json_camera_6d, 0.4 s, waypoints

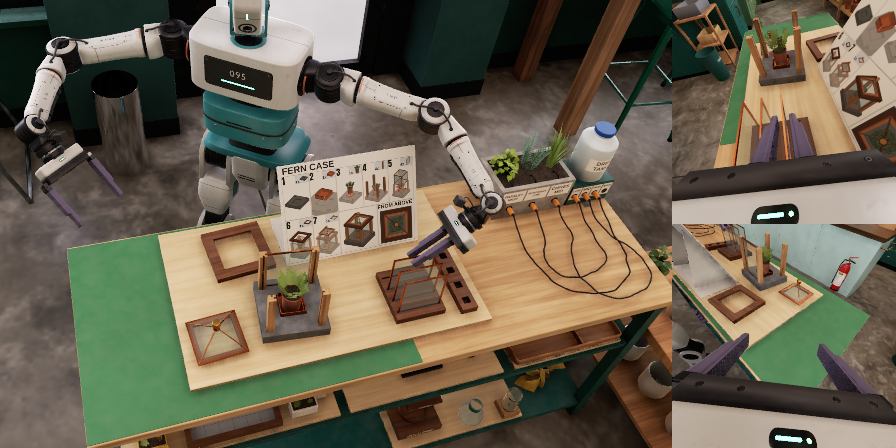R -632 -46 1820, 59 77 24, -53 60 -60, 128. L 216 94 1884, -79 57 23, -32 -70 64, 20. Base. Camera 1600, 11 -65 -75
{"right": {"position": [-0.632, -0.046, 1.820], "rotation": [0.604, -0.226, -0.765, -0.531, 0.601, -0.597], "gripper": 0.128}, "left": {"position": [0.216, 0.094, 1.884], "rotation": [-0.523, -0.431, -0.735, -0.315, -0.703, 0.637], "gripper": 0.020}, "base": [0.000, 0.000, 0.000]}

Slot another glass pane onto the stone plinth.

{"right": {"position": [-0.632, -0.046, 1.820], "rotation": [0.603, -0.226, -0.765, -0.531, 0.601, -0.597], "gripper": 0.128}, "left": {"position": [0.216, 0.096, 1.885], "rotation": [-0.524, -0.431, -0.734, -0.316, -0.703, 0.638], "gripper": 0.000}, "base": [0.000, 0.000, 0.000]}
